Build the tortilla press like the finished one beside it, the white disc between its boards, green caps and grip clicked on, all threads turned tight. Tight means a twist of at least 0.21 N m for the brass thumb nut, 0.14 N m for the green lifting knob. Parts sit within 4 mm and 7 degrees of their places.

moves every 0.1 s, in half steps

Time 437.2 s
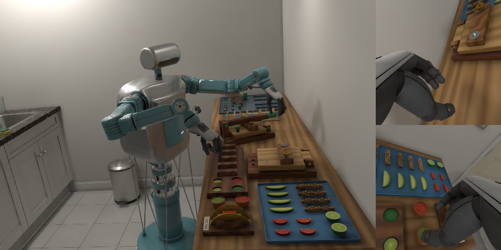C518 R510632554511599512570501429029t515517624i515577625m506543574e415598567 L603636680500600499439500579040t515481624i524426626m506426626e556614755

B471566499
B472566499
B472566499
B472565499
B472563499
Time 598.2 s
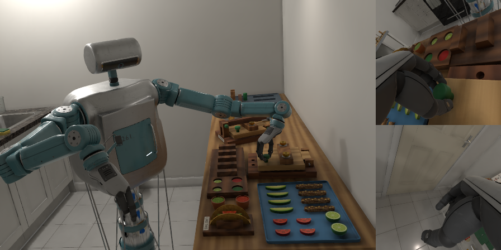C518 R448614434513599510554501416029t515517624i515577625m506543574e361588472 L570660594500600500582500558025t516473624i524433625m506433625e529608632

hold
Lt499490498i499506499m500504499
Lt500496499i500502499m500502499
Lt500501500i500499500m500499500
Lt500501500i500499500m500499500
Lt500502500i500498500m500498500
Lt500502500i500498500m500498500
Lt500503500i500496500m500497500
Lm500497500
Lt500502500
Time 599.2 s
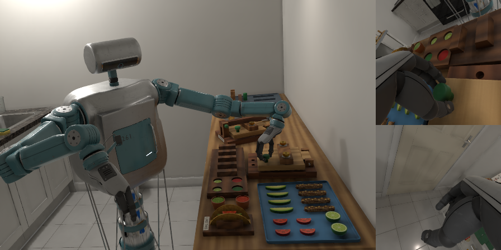C518 R448614434513599510554501416029t515517624i515577625m506543574e361588472 L570660594500600500582500558034t515477624i525428626m506429625e529608632

hold
L500500500500498500500t500501500i499500500
L500502500500464500500
L500502500500420500500
L498500504500394500500
L498496504498386501500
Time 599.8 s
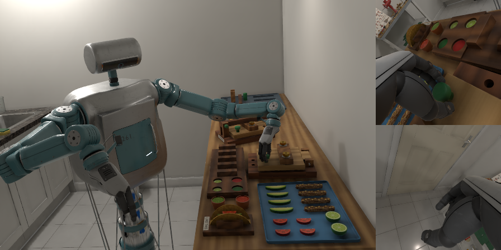C518 R448614434513599510554501416029t515517624i515577625m506543574e361588472 L570661594501600501546499589035t515478624i524427626m506428625e523616648

L498496501497386500500
L498498501497388500500
L497498500497390500500e451526559
L496498498497390500500e453542525
L496500498498388501500
